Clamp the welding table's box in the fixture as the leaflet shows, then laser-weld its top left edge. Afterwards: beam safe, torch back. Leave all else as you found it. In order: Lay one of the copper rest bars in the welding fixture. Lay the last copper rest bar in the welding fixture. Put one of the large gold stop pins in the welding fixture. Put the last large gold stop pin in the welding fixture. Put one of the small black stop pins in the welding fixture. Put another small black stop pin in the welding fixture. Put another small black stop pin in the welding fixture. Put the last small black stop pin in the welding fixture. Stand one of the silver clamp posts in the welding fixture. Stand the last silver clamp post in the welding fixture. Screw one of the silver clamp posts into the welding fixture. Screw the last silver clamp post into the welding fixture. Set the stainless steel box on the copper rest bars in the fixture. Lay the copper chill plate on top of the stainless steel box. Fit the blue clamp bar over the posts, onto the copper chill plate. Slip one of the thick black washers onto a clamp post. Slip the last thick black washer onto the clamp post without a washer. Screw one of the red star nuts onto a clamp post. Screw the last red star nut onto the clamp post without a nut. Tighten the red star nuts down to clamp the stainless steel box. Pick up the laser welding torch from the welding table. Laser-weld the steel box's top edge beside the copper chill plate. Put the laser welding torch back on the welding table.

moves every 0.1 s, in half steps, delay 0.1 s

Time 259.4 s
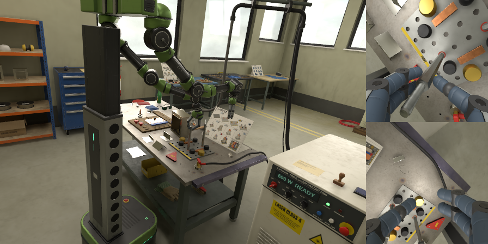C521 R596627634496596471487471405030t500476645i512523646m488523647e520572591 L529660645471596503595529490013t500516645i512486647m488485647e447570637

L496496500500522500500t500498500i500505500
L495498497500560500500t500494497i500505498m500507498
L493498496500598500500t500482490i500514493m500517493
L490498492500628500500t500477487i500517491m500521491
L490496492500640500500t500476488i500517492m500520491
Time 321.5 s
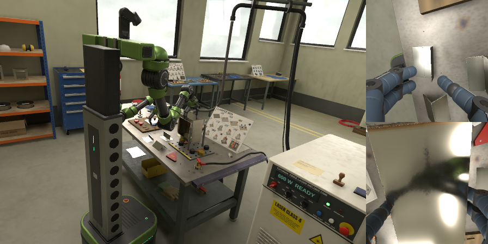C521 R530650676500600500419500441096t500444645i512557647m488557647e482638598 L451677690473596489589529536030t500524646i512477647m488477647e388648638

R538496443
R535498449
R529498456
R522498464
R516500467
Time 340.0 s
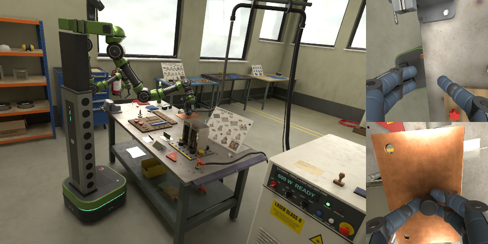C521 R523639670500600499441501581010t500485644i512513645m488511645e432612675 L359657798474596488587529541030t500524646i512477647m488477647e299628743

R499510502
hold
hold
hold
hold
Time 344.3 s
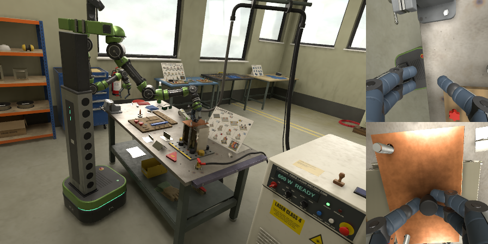C521 R536652665501600499440502580011t500484644i512514646m488512646e439606673 L359657799474596488587529541030t500524646i512477647m488477647e299628743

Rt500497500i500503500m500503500
Rt500497500i500504500m500504500
Rt500492500i500509500m500511500
Rt500491500i500511500m500513500
Rt500494501i500509501m500511501
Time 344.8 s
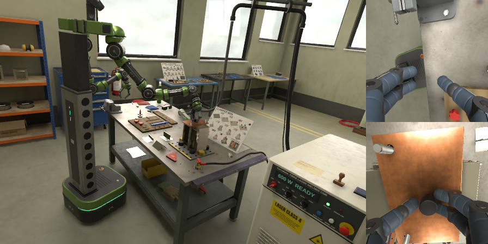C521 R536652665501600499440502580029t500476645i512522646m488522646e439606673 L359657798474596488587529541030t500524646i512477647m488477647e299628743

Ri500504501m500505501
hold
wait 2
R497484501
R497452501
R486436522500500500500
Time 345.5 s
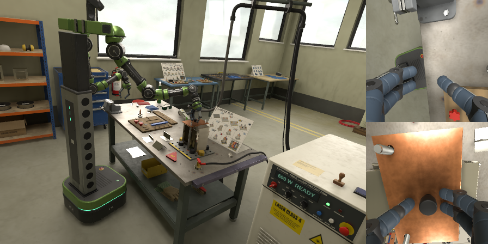C521 R536650665501600499440501580036t500473646i512526647m488526647e440606673 L359657798474596488587529541030t500524646i512477647m488477647e299628743

R463442559
R438472596501500503500
R421502618
R412524622500502504500
R408538617500500504500
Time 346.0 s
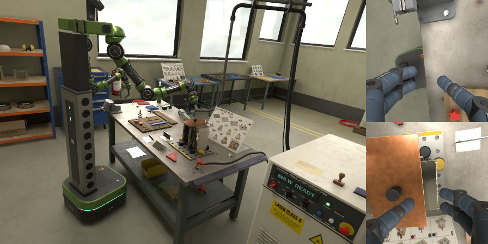C521 R525644683500600499440501580036t500473646i512526647m488526647e433611680 L359657799474596488587529541030t500524646i512477647m488477647e299628743

R404544612500500504500
R400550607500498504500
R399552604
R399554604501498503500
R401554606502496504500
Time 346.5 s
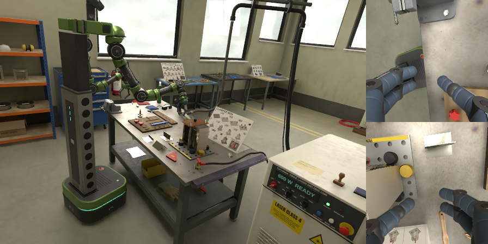C521 R505655706498600498440500580036t500473646i512526647m488526647e418618686 L359657798474596488587529541030t500524646i512477647m488477647e299628743

R401556606
R402556604
R404556605502498501500
R404556608
R406556609503498499500
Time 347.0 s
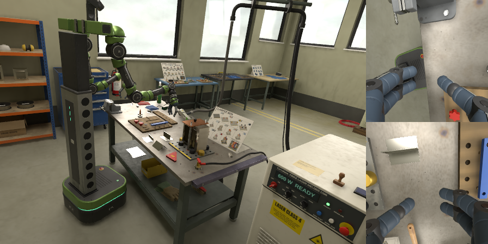C521 R485667728497600499438499579036t500473646i512526647m488526647e407621691 L359657799474596488587529541030t500524646i512477647m488477647e299628743

R406554609
R406554609
R408554605501500498500
R411556600502502497500
R425556583502502497500
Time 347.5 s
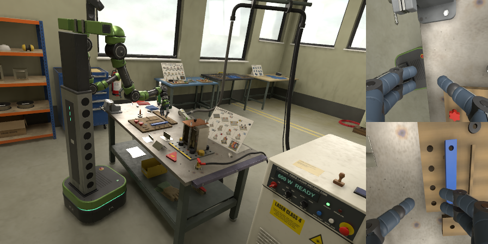C521 R466679751498600499438500578036t500473646i512526647m488526647e402621698 L359657799474596488587529541030t500524646i512477647m488477647e299628743

R445558558
R468548532501502498500
R485530512
hold
hold
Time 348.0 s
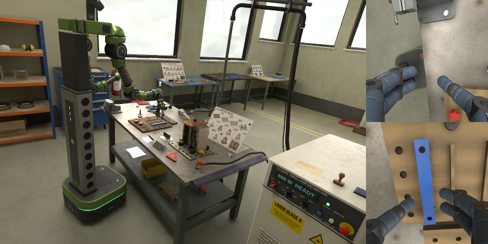C521 R458688759500600499439500579036t500473646i512526647m488526647e401620702 L359657799474596488587529541030t500524646i512477647m488477647e299628743

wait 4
R501500498
hold
R501500498
hold
hold
R499530497500498500500
R498562496
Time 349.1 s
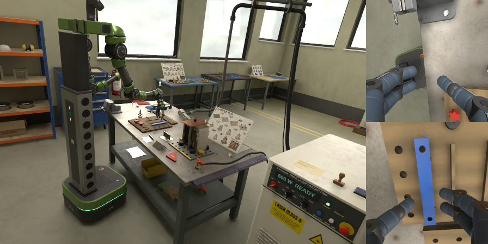C521 R459689759500600500439500579036t500473646i512526647m488526647e401620702 L359657799474596488587529541030t500524646i512477647m488477647e299628743

R496580495
R497572498
R497546498
hold
hold
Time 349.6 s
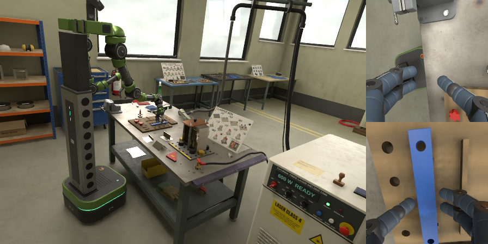C521 R459702759500600499438500579036t500473646i512526647m488526647e402618704 L359657799474596488587529541030t500524646i512477647m488477647e299628743

hold
hold
hold
Rt500506500i500495500m500495500
hold
Rt500506500i500495500m500495500
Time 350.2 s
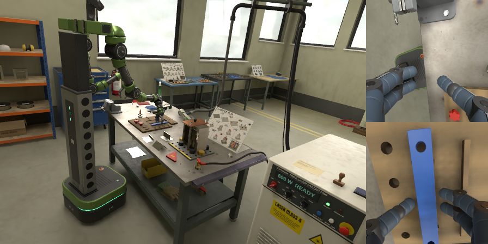C521 R458702758500600500438500579031t500476646i512524647m488524647e402618704 L359657799474596488587529541030t500524646i512477647m488477647e299628743

Rt500506500i500495500m500495500
Rt500501500i500495500m500495500
Ri500495500m500495500
Rt500508497i500495498m500495498
Rt500522491i500486495m500487495
Rt500532483i500478490m500478490
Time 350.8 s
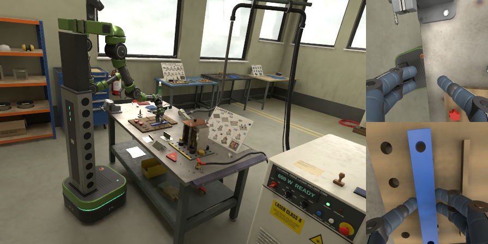C521 R458702758500600500438500579022t500480646i512519647m488519647e402618704 L359657799474596488587529541030t500524646i512477647m488477647e299628743

Rt500533482i500475489m500476489
R501480498i500475488m500475488
R503448495i500474488
R518420478
R541408450503502499500
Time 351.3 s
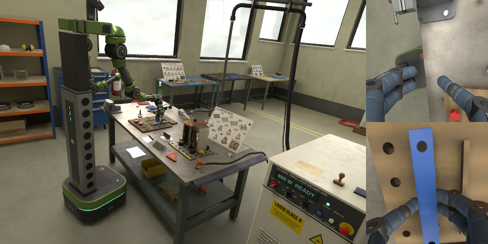C521 R459698758500600500438500579019t500482645i512519647m488519646e401620702 L359657799474596488587529541030t500524646i512477647m488477647e299628743

R562414423
R574424407502502501500
R577430400500502500500
R576432397500504500500
R573432395
